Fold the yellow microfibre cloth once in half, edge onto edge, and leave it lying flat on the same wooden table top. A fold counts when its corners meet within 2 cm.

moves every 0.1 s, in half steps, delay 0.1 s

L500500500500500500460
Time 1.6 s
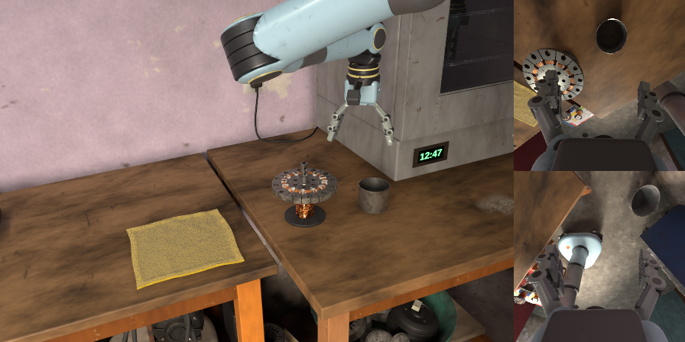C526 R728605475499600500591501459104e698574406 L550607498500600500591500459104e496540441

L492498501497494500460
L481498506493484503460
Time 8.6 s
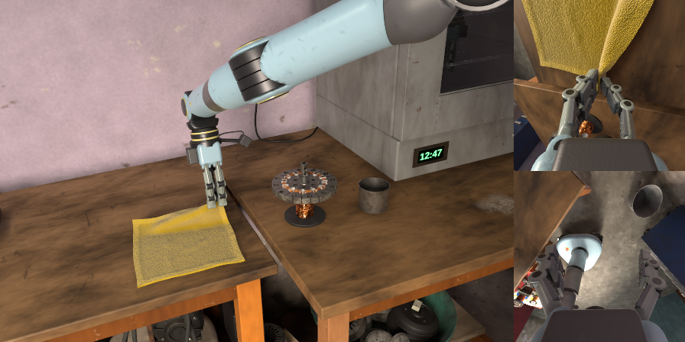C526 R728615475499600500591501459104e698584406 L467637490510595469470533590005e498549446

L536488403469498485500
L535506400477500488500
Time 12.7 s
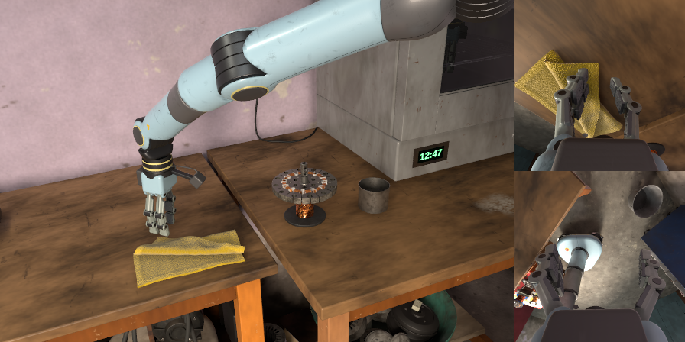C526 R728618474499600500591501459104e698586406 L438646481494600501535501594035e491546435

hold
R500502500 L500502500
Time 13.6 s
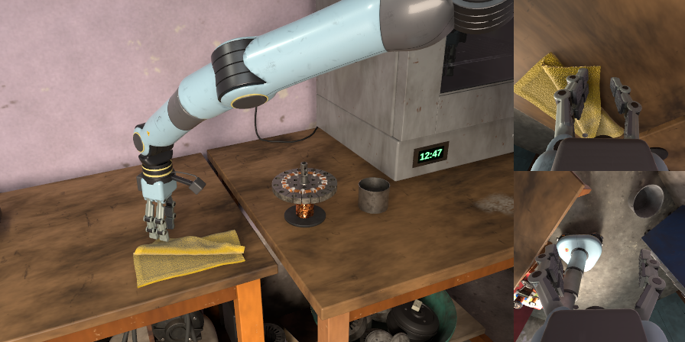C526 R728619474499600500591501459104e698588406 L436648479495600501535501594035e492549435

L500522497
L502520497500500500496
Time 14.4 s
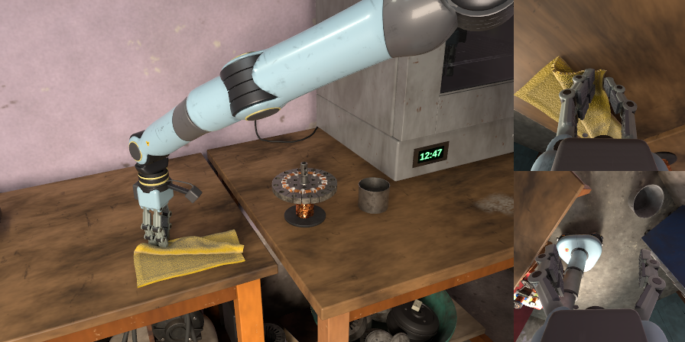C526 R728619474499600500591501459104e698588406 L435650477495600501536501593010e494553437

L499508494502498501495
hold
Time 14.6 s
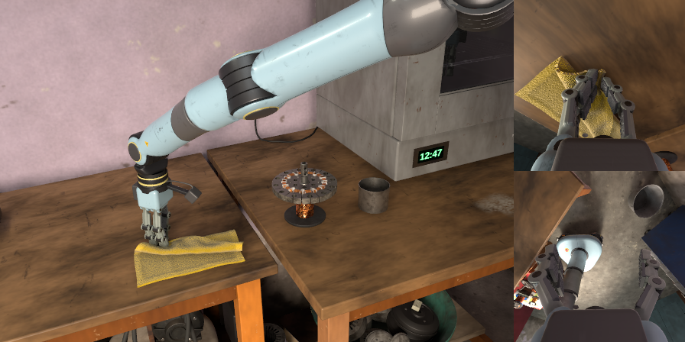C526 R728619474499600500591501459104e698588406 L435650476495600501535501594005e494553436

hold
L498492496496498502500
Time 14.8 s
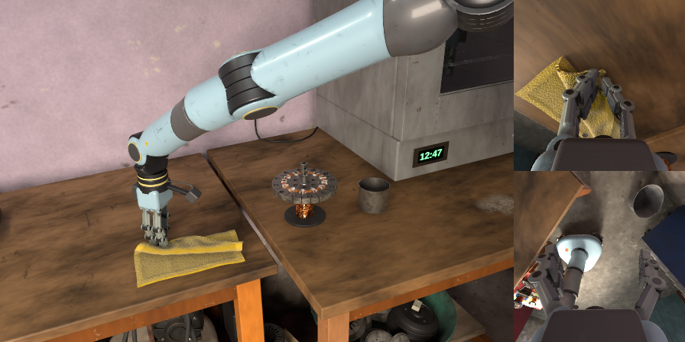C526 R728619474499600500591501459104e698588406 L435650476495600501535501594005e494553436

L497478490490496503500
L496468485481490506490
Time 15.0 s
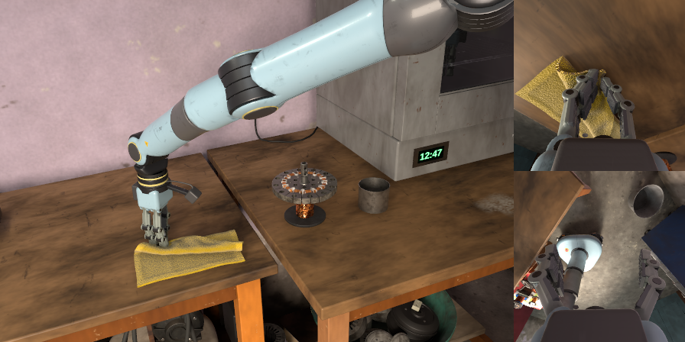C526 R728619475499600500591501459104e698588406 L435649475494600498534504594005e492550435

L498462482474486508500
L500464480471482513500
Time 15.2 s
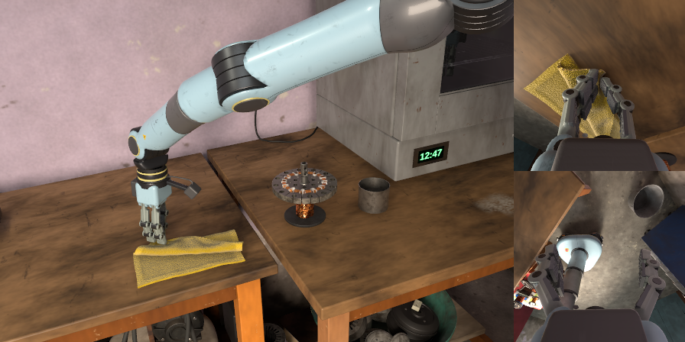C526 R728619474499600500591501459104e698588406 L434646474492599492531510595004e491547435

L499470477469482515500
L497476473468480517500
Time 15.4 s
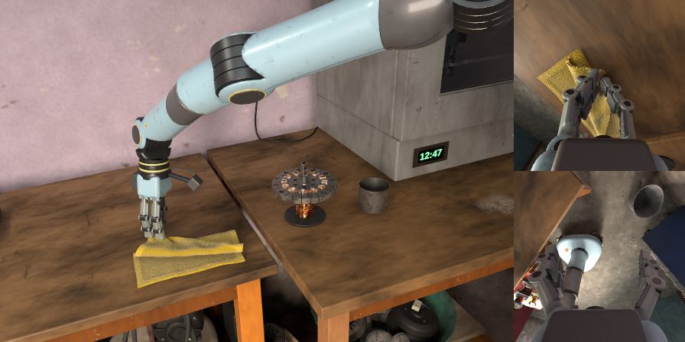C526 R728619475499600500591501459104e698588406 L434642472487597478522524594004e491545437

L497478470470478518500
L498480469472478519500
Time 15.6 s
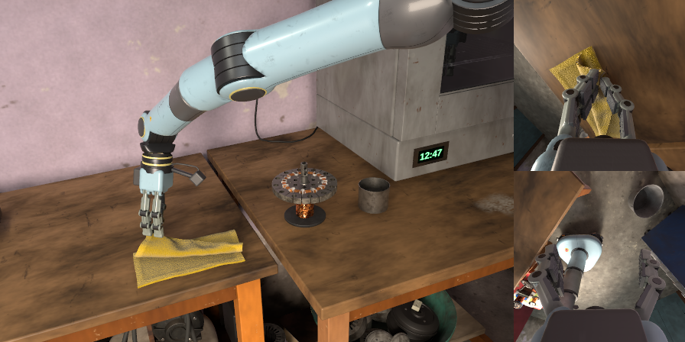C526 R728619474499600500591501459104e698588406 L434640470484594470516533593003e492547438

L496482468475478521500
L496486465478476521500
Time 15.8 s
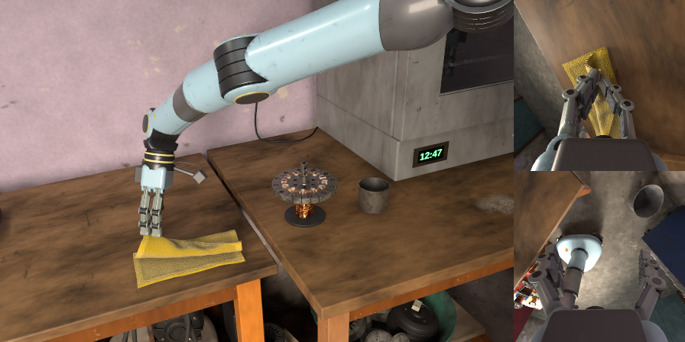C526 R728619475499600500591501459104e698588406 L434638466480590460506542591003e493548439

L496490460481476523500
L497494456487474525500
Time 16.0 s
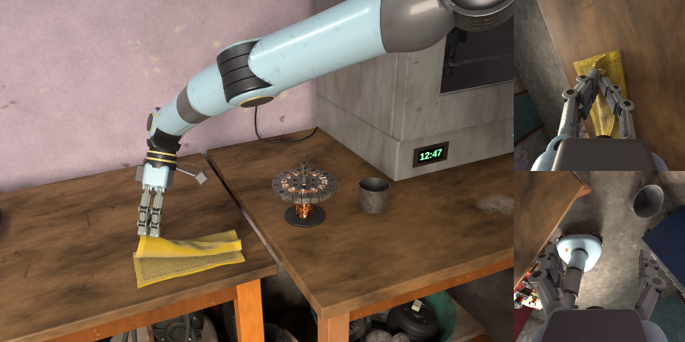C526 R728619475499600500591501459104e698588406 L433637462477584450492549587003e494550440

L492498453492474529500
L492506453501474526500
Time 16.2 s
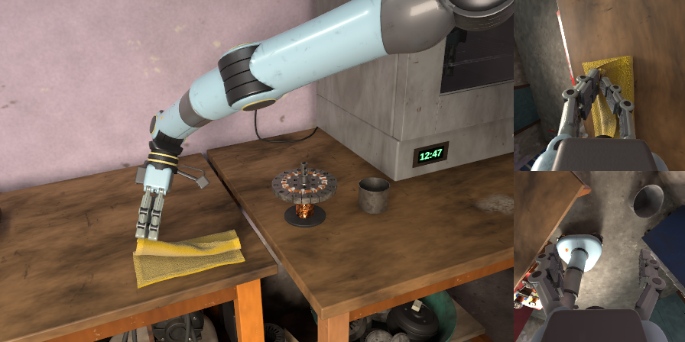C526 R728619475499600500591501459104e698588406 L432637458474580446482551584003e493550438

L494516454506476522500
L496528465508482516500
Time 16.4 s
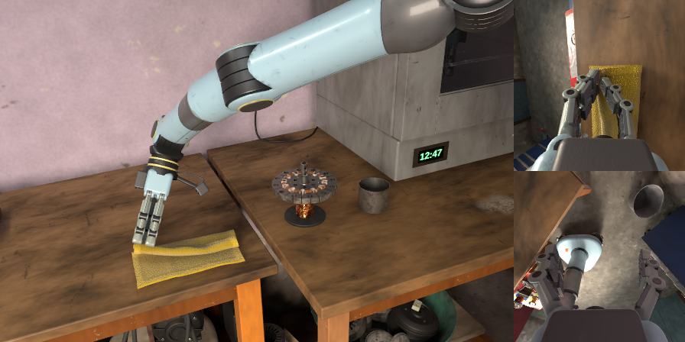C526 R728619475499600500591501459104e698588406 L432638454472578445471548583003e491548435

L499536477507486510500
L500526490
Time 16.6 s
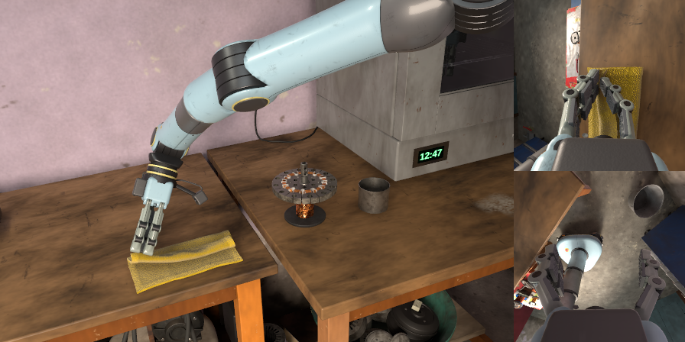C526 R728619474499600500591501459104e698588406 L431642450472579445462543582003e492551434

hold
hold
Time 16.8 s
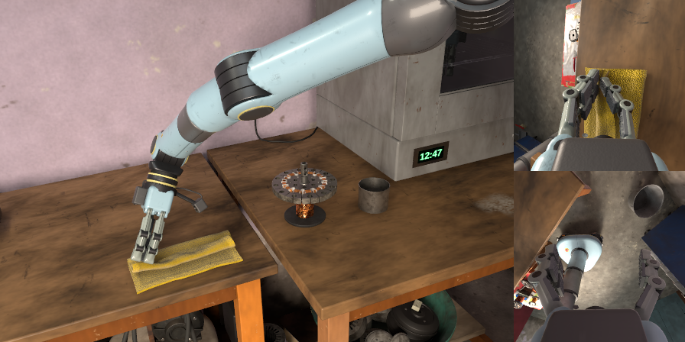C526 R728619475499600500591501459104e698588406 L431643450471579445461542582003e493552434

hold
hold
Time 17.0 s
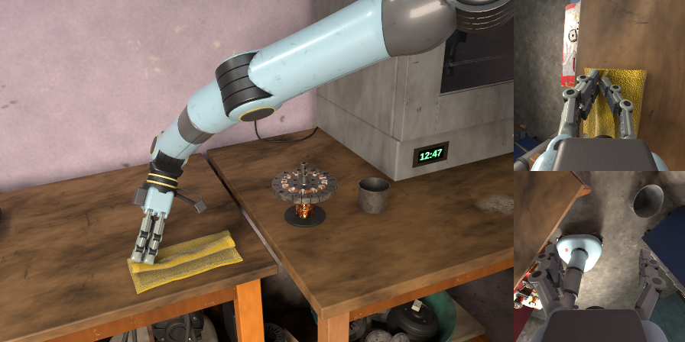C526 R728619475499600500591501459104e698588406 L431643450471579446461542582003e493552434

hold
L501500496504500495500
L500500493505500489500
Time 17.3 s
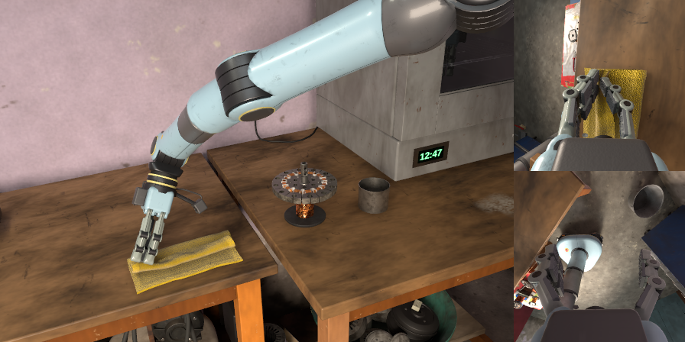C526 R728619475499600500591501459104e698588406 L431643449472579446462542582003e492552433

L501500488508502481500
L503500485512502477500
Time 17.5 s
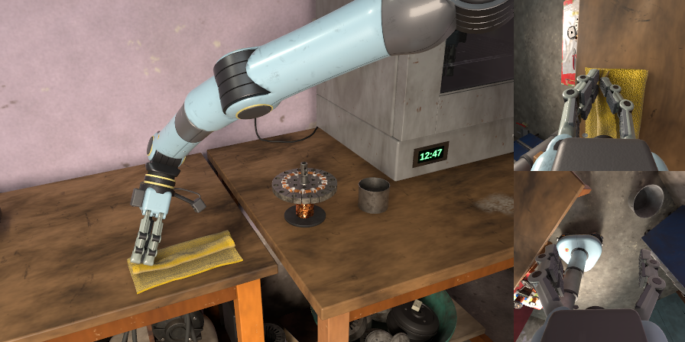C526 R728619475499600500591501459104e698588406 L431643448478583449466542584003e492551433

L504500484514504473500
L504502484518504471500
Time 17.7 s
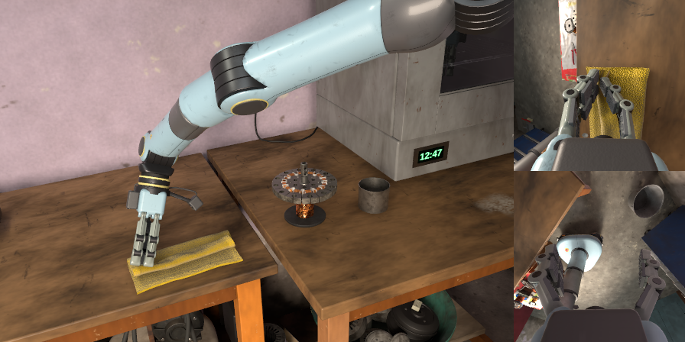C526 R728619475499600500591501459104e698588406 L432644447484586452470542586003e490548432

L504502484522506474500
L503502482523506475500
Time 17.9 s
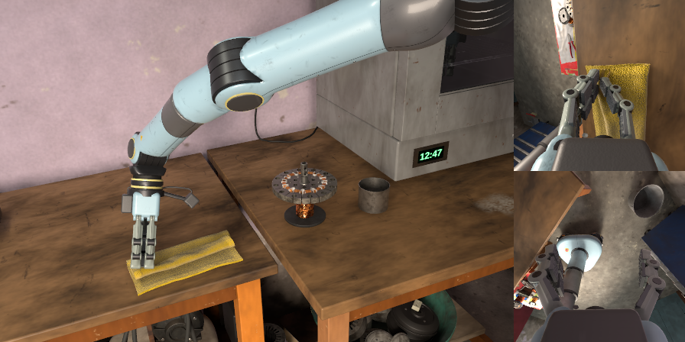C526 R728619475499600500591501459104e698588406 L432644445493592461476537590002e489545430

L504502484525506476500
L503504485526506477500
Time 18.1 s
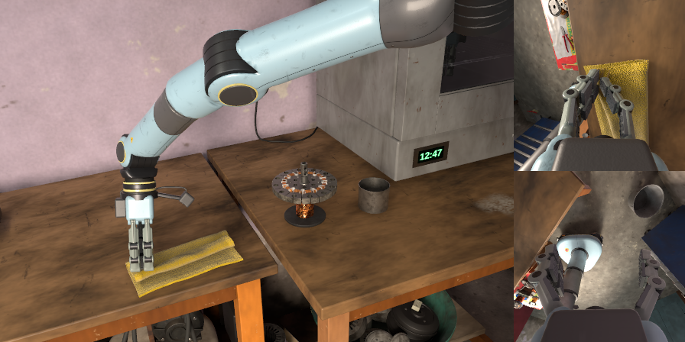C526 R728619475499600500591501459104e698588406 L433644443501595469481531593002e488543428

L504504488526506482500
L503504490525506486500
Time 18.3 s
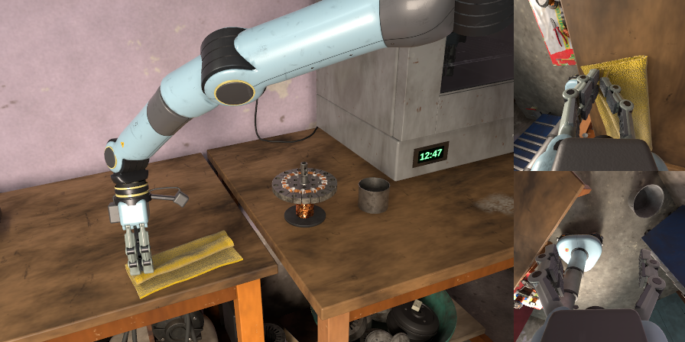C526 R728619475499600500591501459104e698588406 L433645442505597475484525595002e487543426

L500502493520504490500
L501500496515504493500
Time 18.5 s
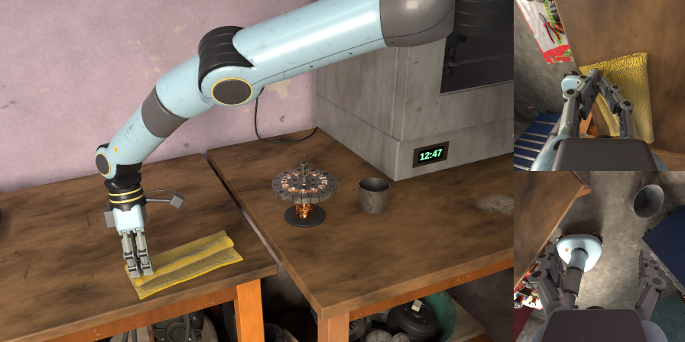C526 R728619474499600500591501459104e698588406 L433645441508598482487519597002e486542424

L501500498508502496500
hold
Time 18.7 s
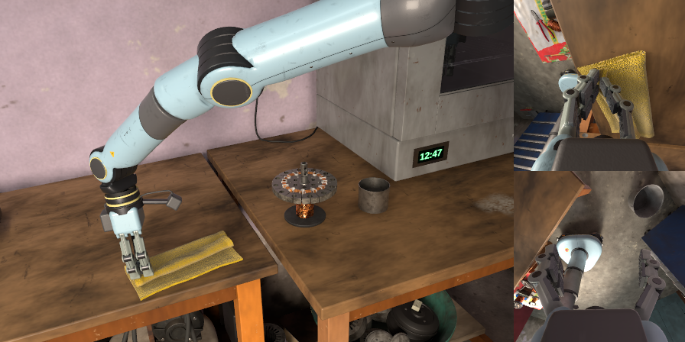C526 R728619474499600500591501459104e698588406 L433645441510598486488516598000e486542423

hold
hold
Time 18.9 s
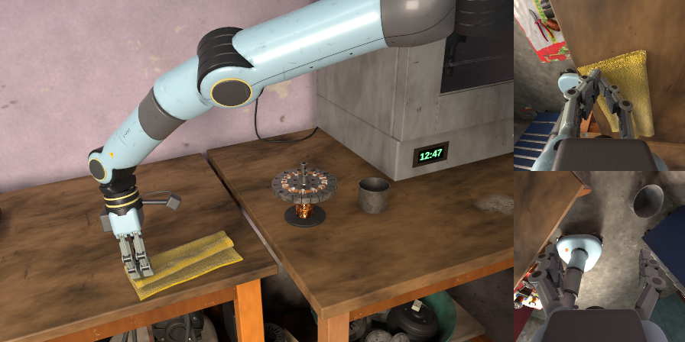C526 R728619475499600500591501459104e698588406 L433645441510598486488516598000e486542423

L500494500494500501500
L502488501489500502500
L505482506482498502500
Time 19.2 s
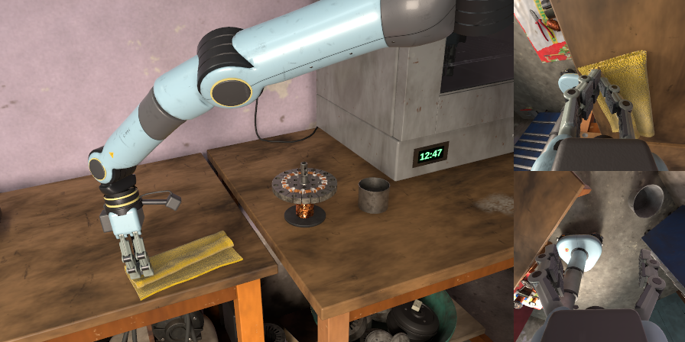C526 R728619474499600500591501459104e698588406 L433644441509598482488519597000e486541424

L507478510476496502500
L512476521473490507500
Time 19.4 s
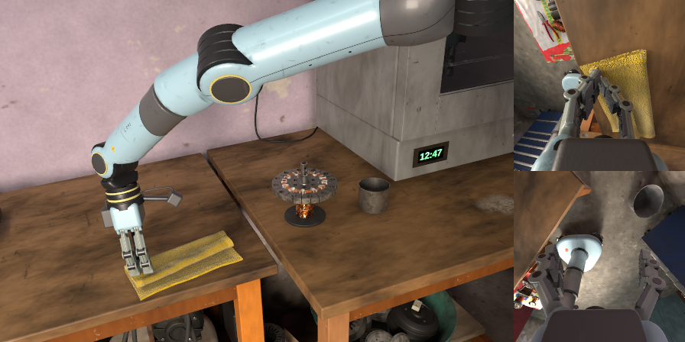C526 R728619474499600500591501459104e698588406 L434643442509597477487524596000e487542427

L518474530469486512500
L526478543471480513500
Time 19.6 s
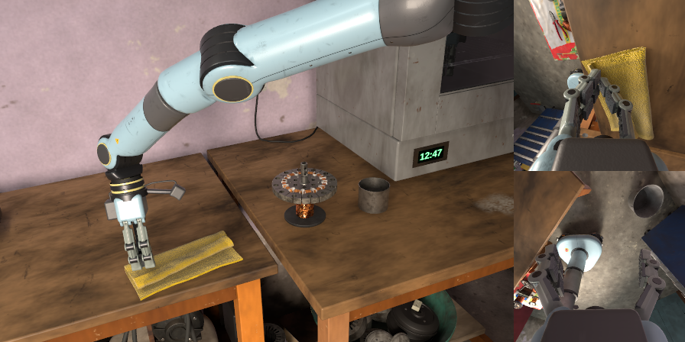C526 R728619474499600500591501459104e698588406 L435640445506594465481535592000e487541430

L533484556477474515500
L542494568487468515500
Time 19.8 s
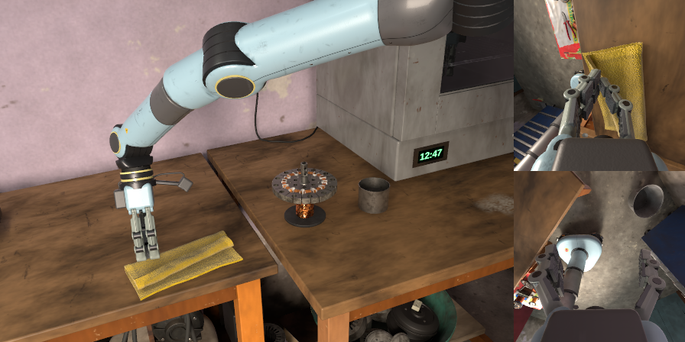C526 R728619475499600500591501459104e698588406 L438638450505591458471542586000e489544434

L545500574499468512500
L541506569512472504500
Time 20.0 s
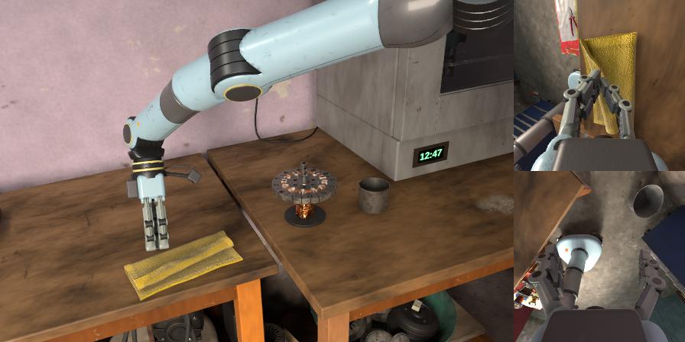C526 R728619475499600500591501459104e698588406 L443638458505590457459541582000e491546437

L533510556520478497500
L523510536520486492500
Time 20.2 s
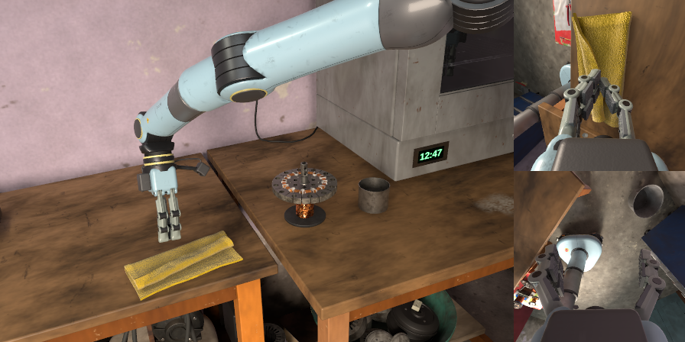C526 R728619475499600500591501459104e698588406 L446638463508592462454538580000e491545438

L512508521517492490500
L503502510
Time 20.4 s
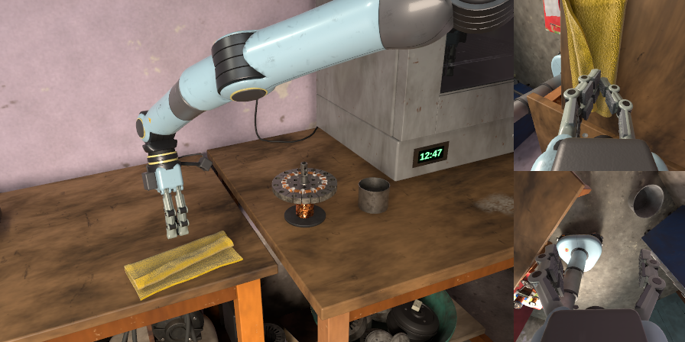C526 R728619475499600500591501459104e698588406 L448640466512594468451534581000e491545437

hold
hold
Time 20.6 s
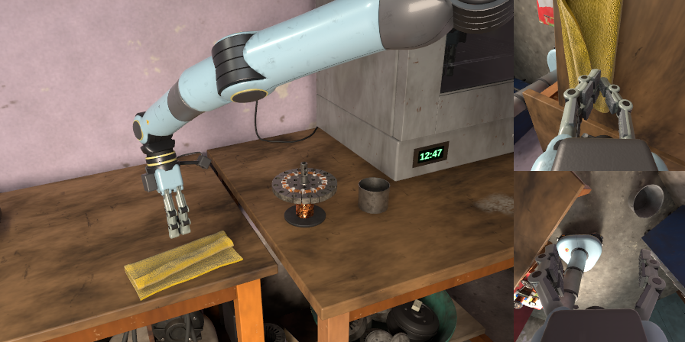C526 R728619474499600500591501459104e698588406 L448640467514595471451532581000e491546438

L501500498
hold
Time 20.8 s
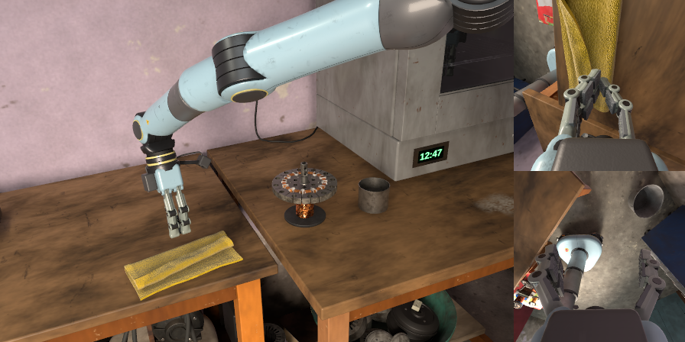C526 R728619475499600500591501459104e698588406 L448640467514595471451532581000e491546437

hold
L500506500504500501500
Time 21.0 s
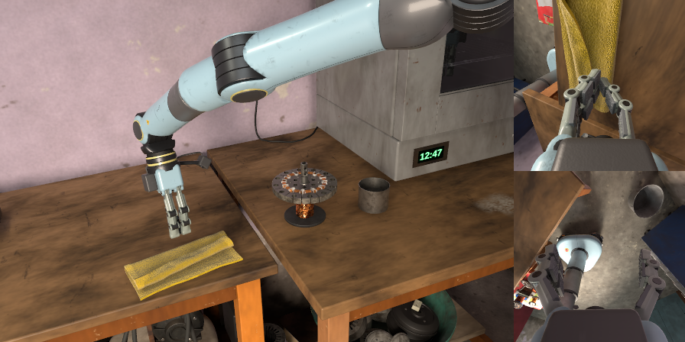C526 R728619475499600500591501459104e698588406 L448640467514595471451532581000e491546437

L501512498509498504500
L501522496513498507500
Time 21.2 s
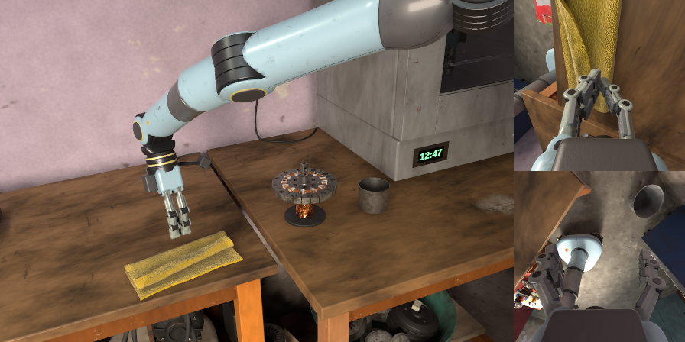C526 R728619475499600500591501459104e698588406 L448641467513595473451530582000e490544436

L502528494515498506500
L501532496515498506500
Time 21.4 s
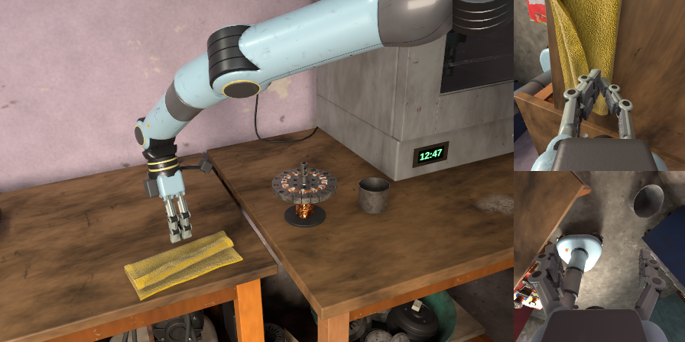C526 R728619474499600500591501459104e698588406 L449645466511597480449523583000e489542434

L501530496514498505500
L502524497511498505500
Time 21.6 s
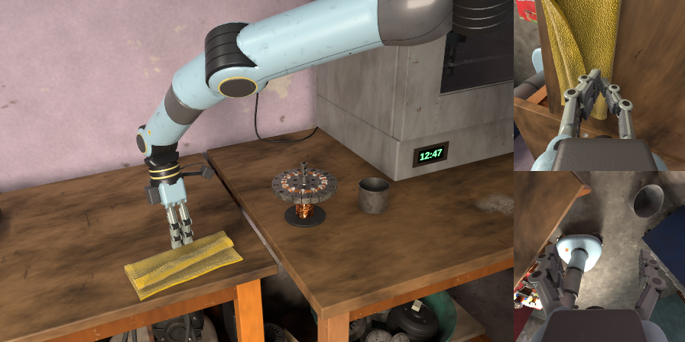C526 R728619475499600500591501459104e698588406 L449647466510598483449520584000e488542432

L504518495508500503500
hold
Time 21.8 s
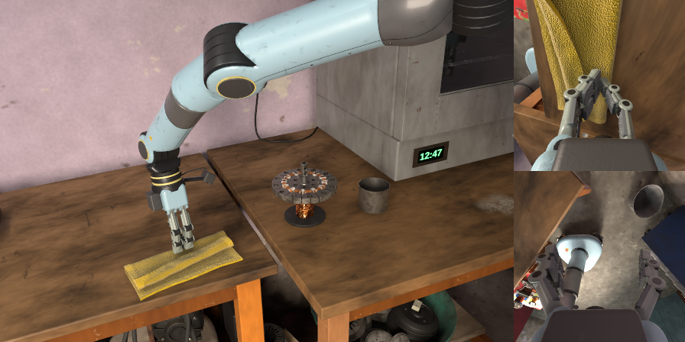C526 R728619474499600500591501459104e698588406 L449649465508599486448517584000e488541431

hold
hold
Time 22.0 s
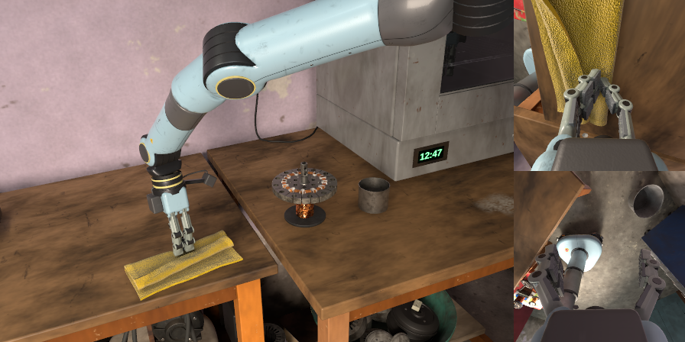C526 R728619475499600500591501459104e698588406 L449650465508599486448516584000e488542431

L500504500
L501508498502500501512
L505506494
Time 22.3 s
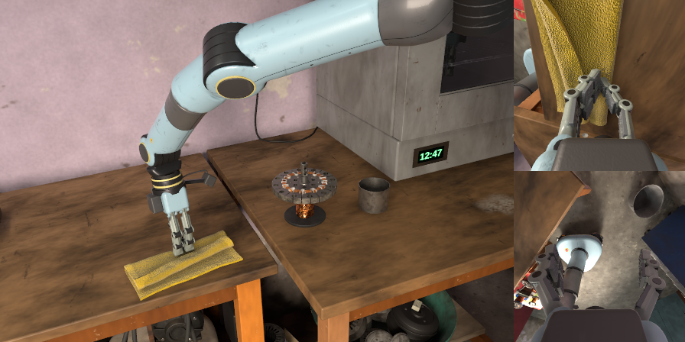C526 R728619475499600500591501459104e698588406 L449650465508599487448516584001e488542431

L505500489500500500524
L504498491498500499500
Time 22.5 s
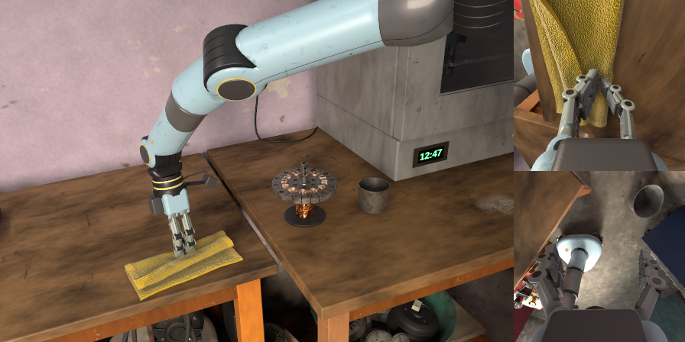C526 R728619474499600500591501459104e698588406 L450650465508599487448515584013e487541430

L504498495497500498519
L502498497494500495500
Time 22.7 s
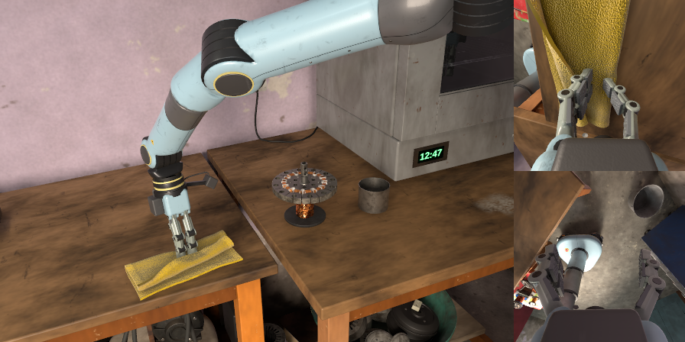C526 R728619474499600500591501459104e698588406 L450650464508599486448516584025e487540431

L502496497492500494522
L501496498492500494500
